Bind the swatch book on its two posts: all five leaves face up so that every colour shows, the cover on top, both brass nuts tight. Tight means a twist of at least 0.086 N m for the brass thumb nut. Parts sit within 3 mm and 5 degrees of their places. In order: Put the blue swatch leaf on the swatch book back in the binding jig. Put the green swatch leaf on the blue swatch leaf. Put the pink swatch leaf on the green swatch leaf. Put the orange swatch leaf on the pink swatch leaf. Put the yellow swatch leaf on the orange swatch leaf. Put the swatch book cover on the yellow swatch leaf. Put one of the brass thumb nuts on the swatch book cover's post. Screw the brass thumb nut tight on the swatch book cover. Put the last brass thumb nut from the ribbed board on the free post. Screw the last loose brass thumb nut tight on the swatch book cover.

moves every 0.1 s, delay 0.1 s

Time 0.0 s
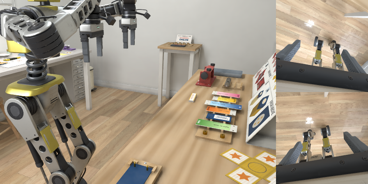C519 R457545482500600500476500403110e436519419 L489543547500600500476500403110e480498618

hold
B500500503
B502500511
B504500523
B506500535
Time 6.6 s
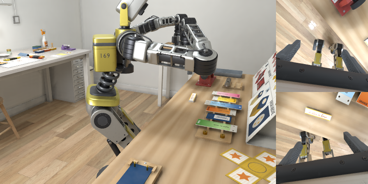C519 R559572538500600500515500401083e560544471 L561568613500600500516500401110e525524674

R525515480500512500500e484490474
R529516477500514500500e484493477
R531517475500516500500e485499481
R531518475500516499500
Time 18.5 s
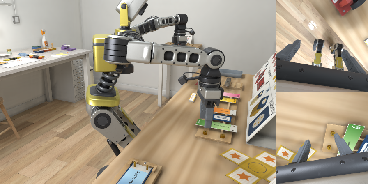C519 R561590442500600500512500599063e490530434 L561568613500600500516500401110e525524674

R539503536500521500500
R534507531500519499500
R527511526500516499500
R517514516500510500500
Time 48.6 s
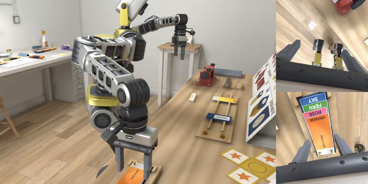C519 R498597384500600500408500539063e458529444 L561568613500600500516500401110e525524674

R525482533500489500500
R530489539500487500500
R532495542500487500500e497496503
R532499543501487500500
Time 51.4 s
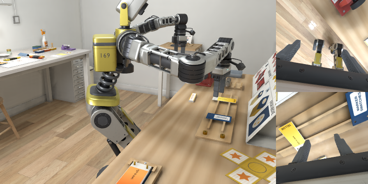C519 R594590512500600500444500417063e551548460 L561568613500600500516500401110e525524674

R527508536500488499500
R522510529501491499500
R514513517501495499500
R506514507
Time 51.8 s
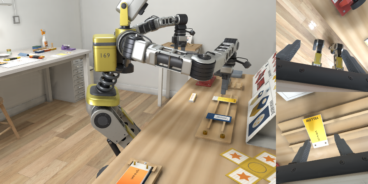C519 R604593527499600500458500409063e560550472 L561568613500600500516500401110e525524674

R501510501500499499500
hold
R500501499500500500500
R500500500
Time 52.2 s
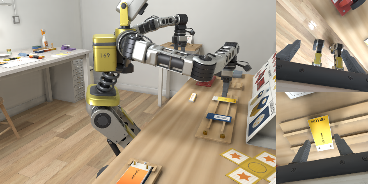C519 R605597528500600500459500409063e560551472 L561568613500600500516500401110e525524674

R500501500
R500507500
R500514500
R500516500
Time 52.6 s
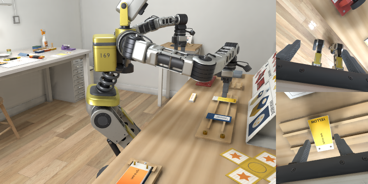C519 R605599528500600500459500409063e560552472 L561568613500600500516500401110e524524674

R500513500
R500507500
R500503500
hold
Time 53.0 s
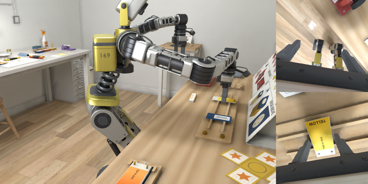C519 R605603528500600500459500409063e559554472 L561568613500600500516500401110e524524674

hold
R500500500500500500488
hold
hold
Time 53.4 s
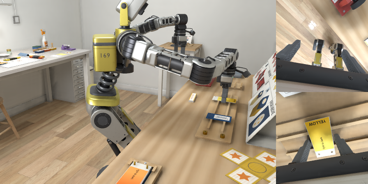C519 R605604528500600500459500409055e559554472 L561568613500600500516500401110e524524674

hold
R500498500
R500493500500500500493
R500487500500500500504
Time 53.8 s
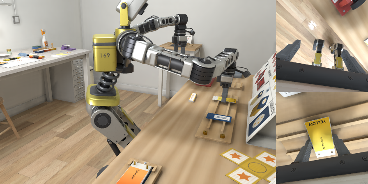C519 R605602528500600500459500409055e559553472 L561568613500600500516500401110e524524674

R500484500
R500485500
R500491500
hold
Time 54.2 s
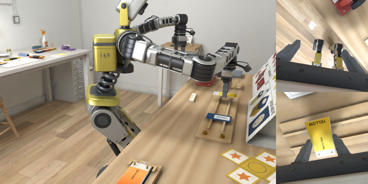C519 R605596528500600500459500409055e560551472 L561568613500600500516500401110e525524674

R500500500
hold
R499500498
R494498492500501500500
R487495484500503500500
R480492474500507500500
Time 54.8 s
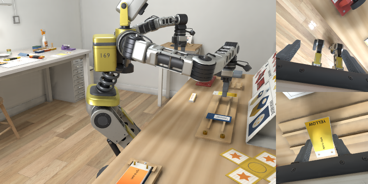C519 R603596525500600500458500409055e558551468 L561569613500600500516500401110e524524674

R475490466500510500500
R471490461500512501500
R468492458500513501500
R467494457500514501500
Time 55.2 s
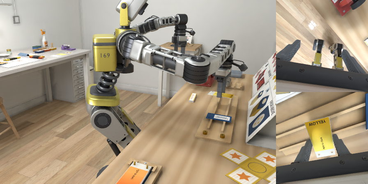C519 R592592510500600500444500417055e545548453 L561568613500600500516500401110e524524674

R467495457500514500500
R467496457500514500500
R467498456500514501500
R467499456500514501500
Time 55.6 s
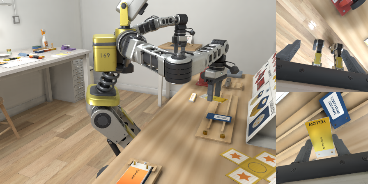C519 R577590491501600500428500431055e524542439 L561568613500600500516500401110e524524674

R467500457500514501500
R467500457500514500500e444481489
R468500456500513500500
R468499456500513500500
